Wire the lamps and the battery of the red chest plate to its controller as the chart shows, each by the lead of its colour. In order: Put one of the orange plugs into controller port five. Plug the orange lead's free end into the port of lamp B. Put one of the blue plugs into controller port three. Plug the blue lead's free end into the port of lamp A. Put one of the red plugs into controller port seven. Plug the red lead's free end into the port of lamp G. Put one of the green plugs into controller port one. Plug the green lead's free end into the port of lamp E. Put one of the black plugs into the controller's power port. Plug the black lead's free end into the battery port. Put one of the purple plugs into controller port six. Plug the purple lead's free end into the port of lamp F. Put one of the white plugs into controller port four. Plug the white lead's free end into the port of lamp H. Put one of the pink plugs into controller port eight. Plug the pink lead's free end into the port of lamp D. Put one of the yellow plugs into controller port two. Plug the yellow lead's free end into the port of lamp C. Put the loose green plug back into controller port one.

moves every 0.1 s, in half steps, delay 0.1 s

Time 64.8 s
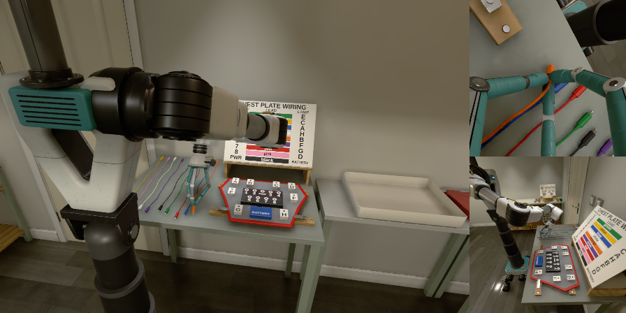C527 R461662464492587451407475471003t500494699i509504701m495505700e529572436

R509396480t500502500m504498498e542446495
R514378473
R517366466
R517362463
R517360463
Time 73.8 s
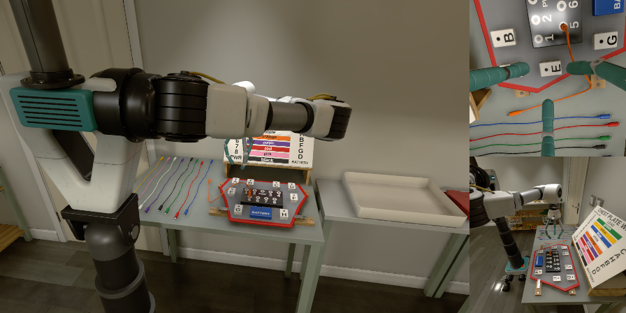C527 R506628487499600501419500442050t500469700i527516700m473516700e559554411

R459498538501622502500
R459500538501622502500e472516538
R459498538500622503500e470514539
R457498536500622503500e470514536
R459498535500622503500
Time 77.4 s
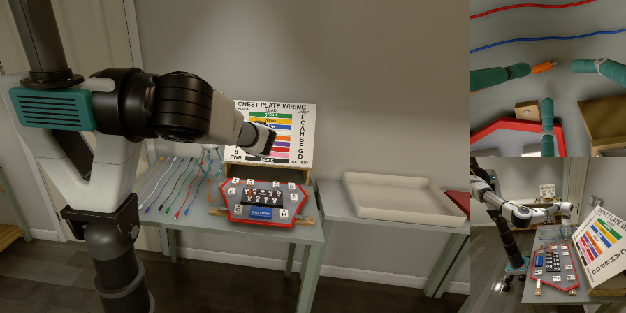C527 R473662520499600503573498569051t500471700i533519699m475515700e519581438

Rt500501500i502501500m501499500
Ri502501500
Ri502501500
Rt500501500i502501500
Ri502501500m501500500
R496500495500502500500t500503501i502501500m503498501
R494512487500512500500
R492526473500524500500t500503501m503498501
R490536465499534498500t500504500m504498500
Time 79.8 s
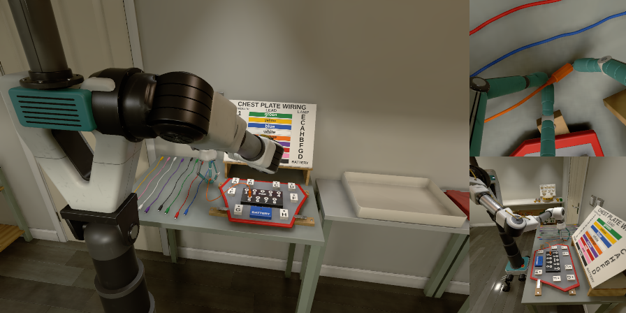C527 R472669515500597523586488549024t500493700i535521700m494504699e527591425

R498480494551500500500e549520433
R495480494547500501500i501500500
R493484495534500501500
hold
hold
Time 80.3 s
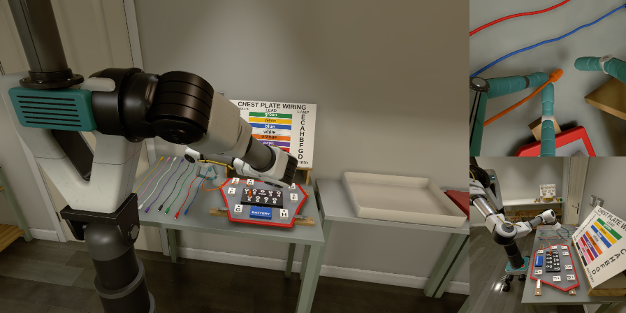C527 R472665516500587549587475544025t500493700i537521700m494504699e533594414

hold
hold
hold
hold
hold
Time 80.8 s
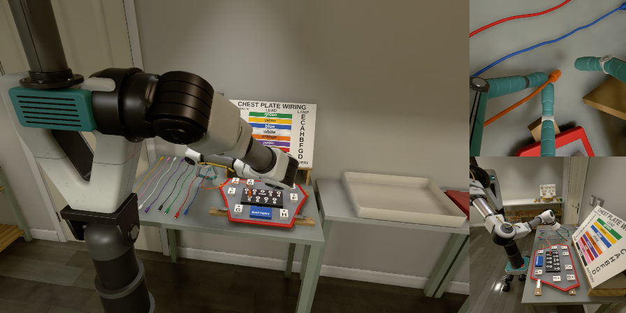C527 R471665516500587550587475543025t500493700i537521700m494504699e533595414

hold
Ri494497500
Ri497498502
Ri497498502
Ri497498502
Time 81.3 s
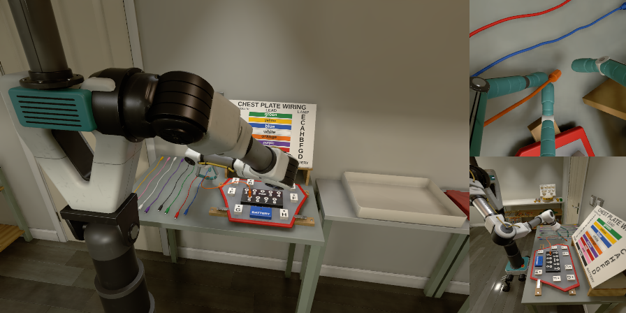C527 R471665516500587550587475543022t500493700i533519701m494504699e533595414

Ri495497501
Ri494497500
Ri494497500
Ri494497500
Ri494497500
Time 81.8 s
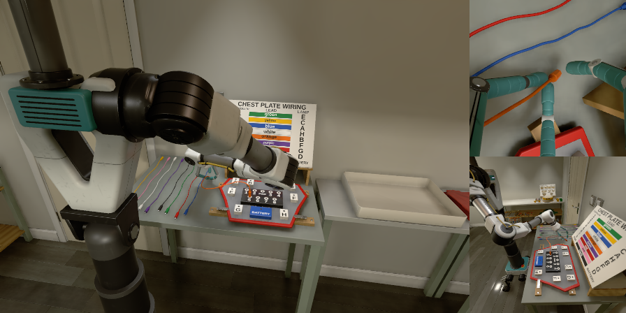C527 R471665516500587550587475543016t500493700i525515702m494504699e534595414

Ri494496500
Ri494496499
Ri494496499
Ri494496499
Ri495497499
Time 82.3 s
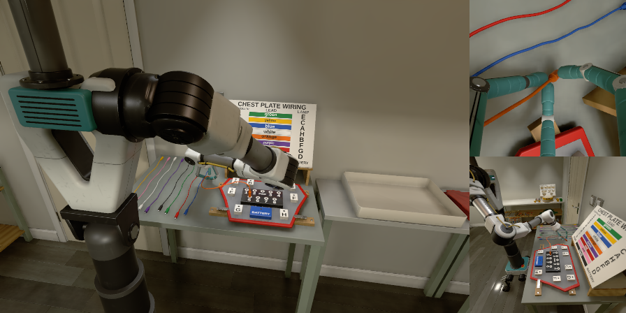C527 R471665516500587550587475543009t500493700i516509701m494504699e534595414

Ri495497499
Ri495497499
Ri495497500
Ri495497500
Ri495497499
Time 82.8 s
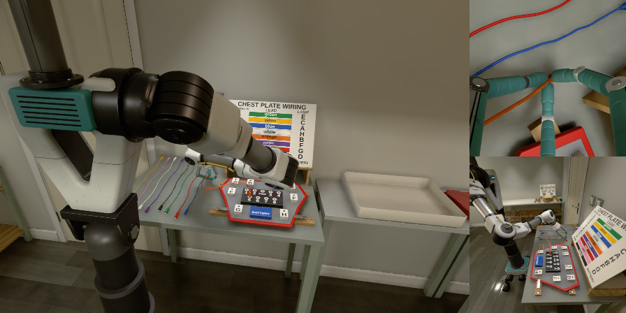C527 R471665516500587550587475543004t500493700i510505701m494503699e534595414

Ri493497498
Ri492497497m501500500
Ri491497497m502499500
Ri491497497m503499500
Rm504499500
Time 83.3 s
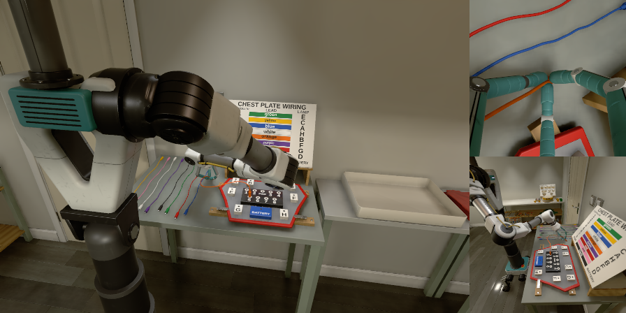C527 R471665516500587550587475543003t500493700i507504700m493503700e534595414

Rm505500499
Ri493497497m506500498
R499490498m506501498
R500480497m505502498
R508454497498496497500
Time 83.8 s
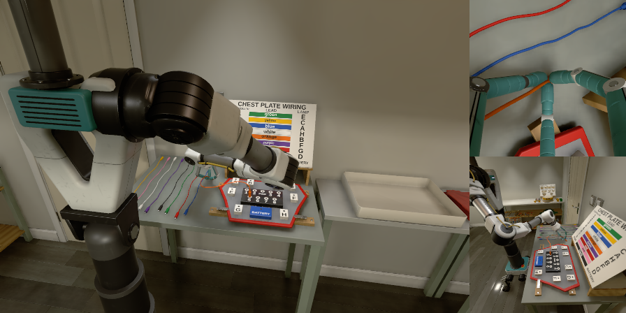C527 R472665516500587550587475543003t500493700i507504700m494503700e534594414

R517428496493490495500i494496497
R536396494488482492500i494496498
R555372492482474487500e556410522
R569358491478468485500e561394523
R578354489473462483500e559388522
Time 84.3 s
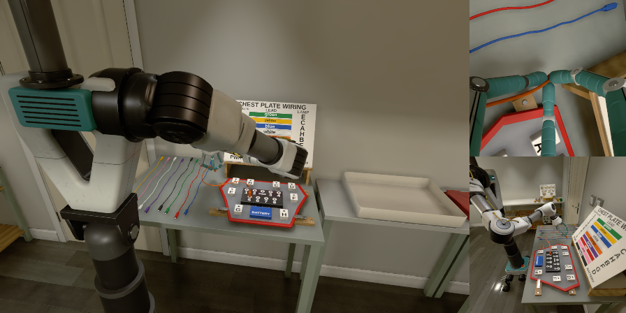C527 R479646515500590543579474555003t500493700i507504700m495505699e542582417

R590372485471456480500e552394514
R602398483468448477500e547400508
R616430482466440476500e540414502
R626454481463432476500
R627478480461432477500
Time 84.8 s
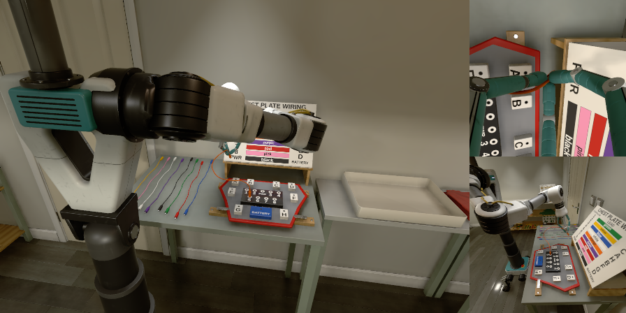C527 R500628511502597524550478584003t500492700i507504700m495505699e551564419

R622498480465436479500
R596530482475450482500
R570562485488466484500
R542584489497482487500
R522590493503492490500
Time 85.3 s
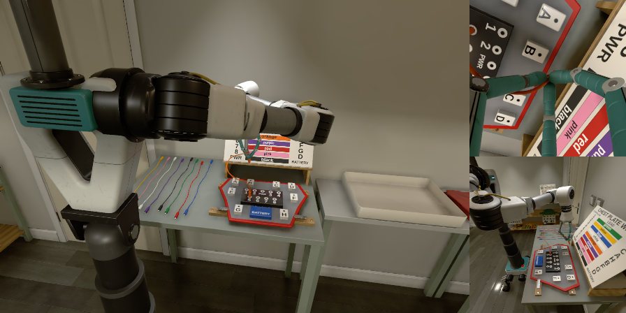C527 R520635507509599510518489598003t500492700i507504700m495506699e553561417

R508578494504496492500
R499560496e496518495
R496538495e498510497
hold
hold
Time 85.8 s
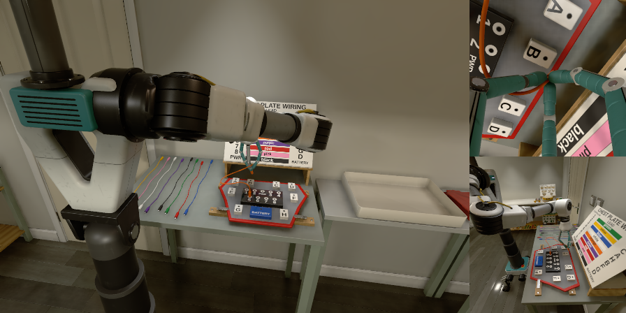C527 R521646507512599511516487598003t500492700i507504700m495506699e552565416

hold
hold
hold
hold
hold
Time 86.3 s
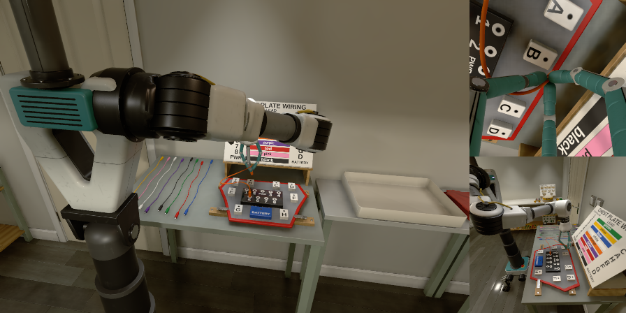C527 R521647507512599512516487598003t500492700i507504700m495506699e552565416

hold
hold
R512478506
R525462508
R525460508
hold
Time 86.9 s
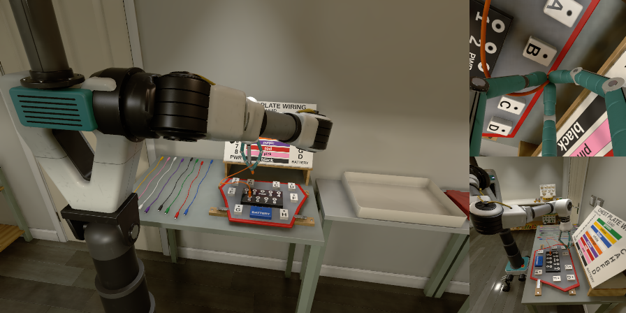C527 R524644508512599512516487598003t500492700i507504700m495506699e553563416

hold
hold
R497496500
hold
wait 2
R497500500496500501500
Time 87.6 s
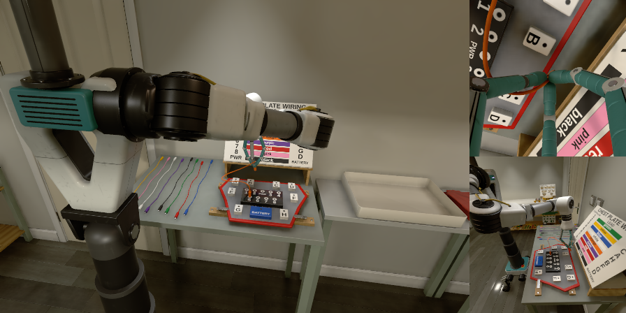C527 R525642508512599511516487598003t500492700i507504700m495506699e553563416

R496504501490502503500
R494512502479502506500
R492518503473502508500
R490522503467502511500
R488524504465502510500
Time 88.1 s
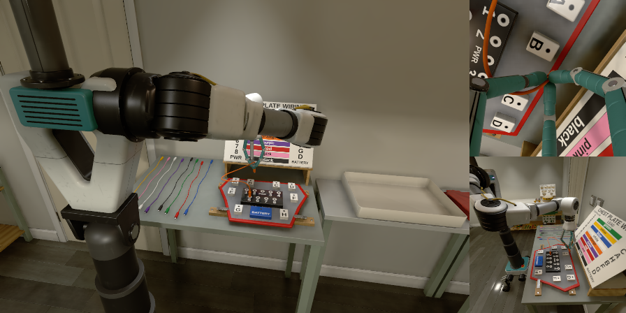C527 R524645508508600498517500598003t500492700i507504700m495506699e548563422

R487524503463502511500
R488524504465500510500
R490518503469500509500
R490514500478500507500
R493508498485500504500
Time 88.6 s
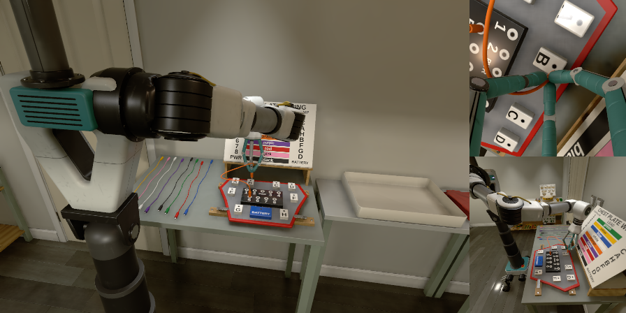C527 R522650508500597476517524596003t500492700i507504700m495506699e536564434

hold
R498498497
hold
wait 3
R496498498501502502500
R496500498501502504500
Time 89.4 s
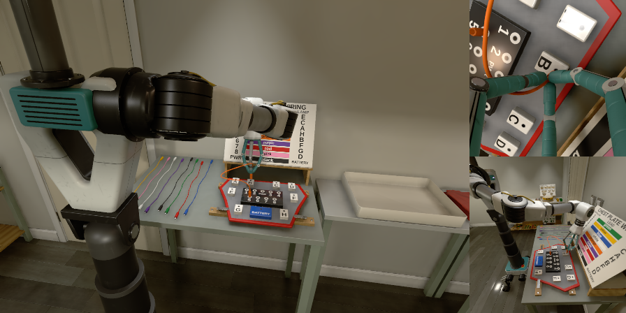C527 R521650507500596473517527595003t500492700i507504700m495506699e533565436

R498504497502502506500
R500508497504500505500
R502510496507500502500
R501510494510500500500t500502499i498500499m498496500
R500508490519500498500t500504499i497500499m498495501
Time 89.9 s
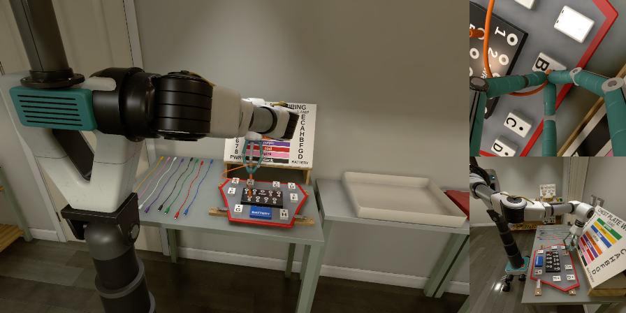C527 R521651508497597475517525595002t500492700i506503700m496506699e535565434

R497508487526500497500t500506498i497501499
R497506487530500496500t500507497m501494500e561504439
R494504487530500496500m503493499
R496504488527500496500t500505499i498497500m505493498
R494504489523500497500
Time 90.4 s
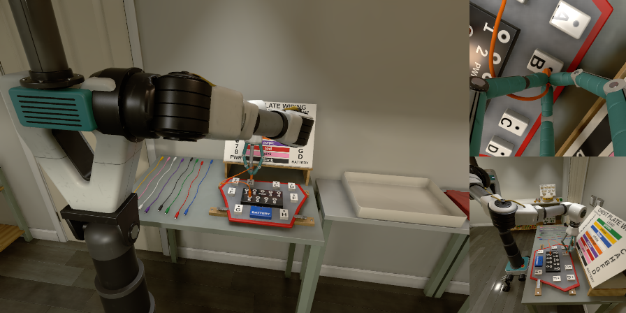C527 R522652507499600492517508598003t500495698i505506699m490503701e546566424

hold
hold
hold
hold
hold
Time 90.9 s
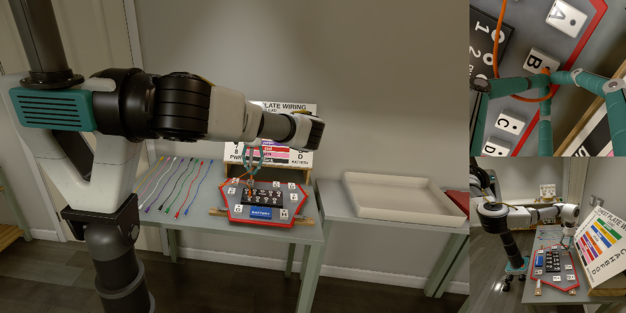C527 R522652507500600500517499598002t500497699i507505701m491502701e549566420

hold
hold
R496486495
R496472495
R498470497
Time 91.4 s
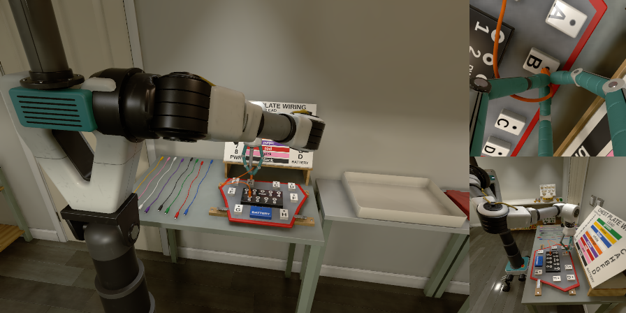C527 R521652507500600500517500598001t500497699i507505700m491500701e549566420

Rt500496501i499499499m502505499
hold
Ri500499499m503503499
hold
hold
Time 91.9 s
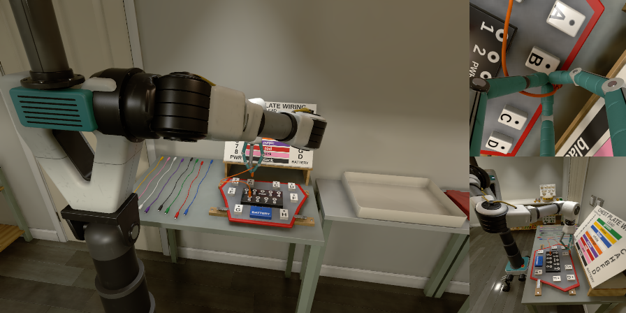C527 R522649507500600500517500598001t500494699i506503700m494504700e550565420

R496496498i499500500
hold
hold
hold
hold
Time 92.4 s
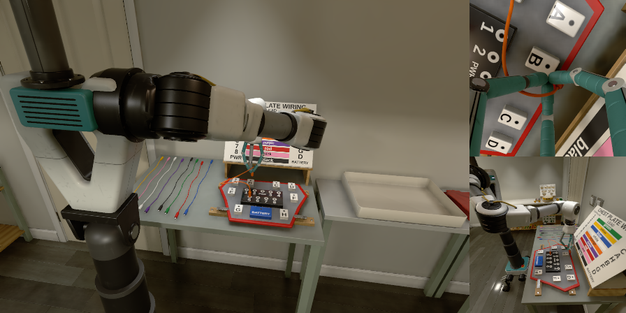C527 R521649507500600500517500598001t500494699i506504700m494503700e550565420

hold
hold
hold
Rt500505498i496498498m504498498
hold
hold
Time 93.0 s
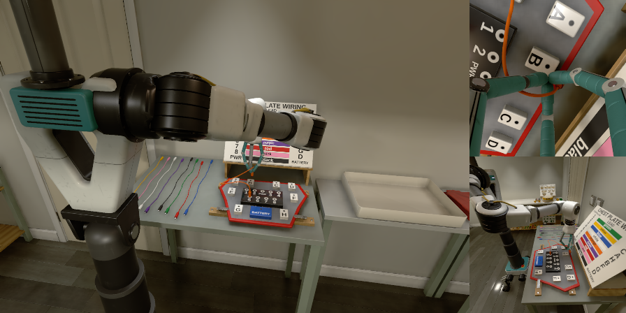C527 R521649507500600500517500598000t500495699i506504699m494503700e550565420

Ri496497498
Rm504497498
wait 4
R495486497
R491474495
R483458491
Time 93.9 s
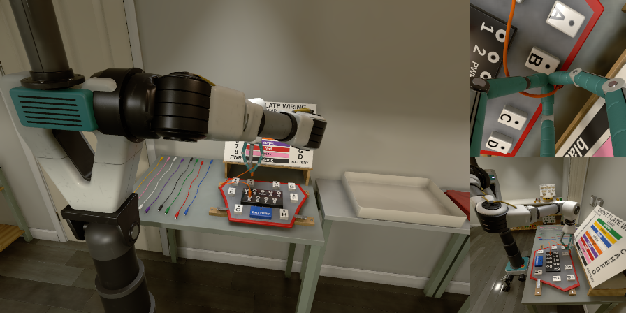C527 R521648507500600500517500598000t500495699i505503699m494503699e550565419

R473450488498500501500
R453456492498502501500
R436468497498506501500
R417482502500508500500
R407492508500510500500e469506535
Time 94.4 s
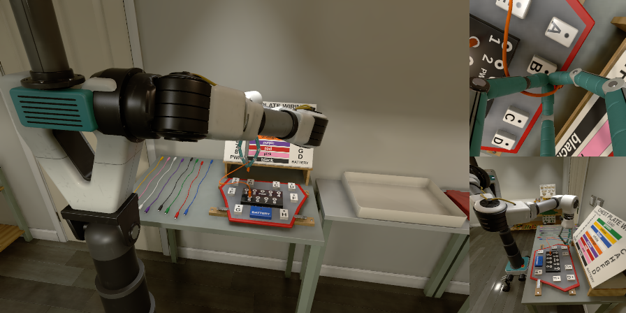C527 R514641506499600500519500598000t500495699i505503699m494503699e549564422

R399496509500510500500
R398500507500510500500
R398500507500510500500
R398502507500510500500
R402506509500510500500
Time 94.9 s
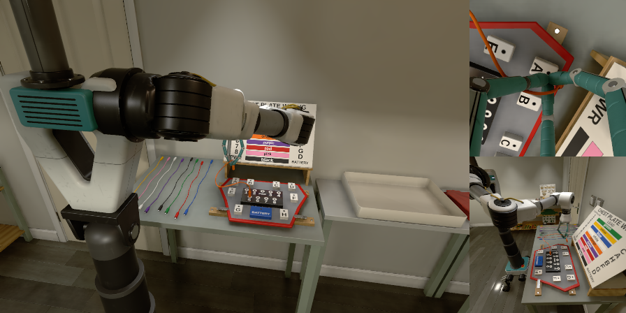C527 R495641508500600500526500597000t500495699i505503699m494503699e541566429

R407512508500510500500
R421524507
R433536505
R445548505
R451552503e467522513
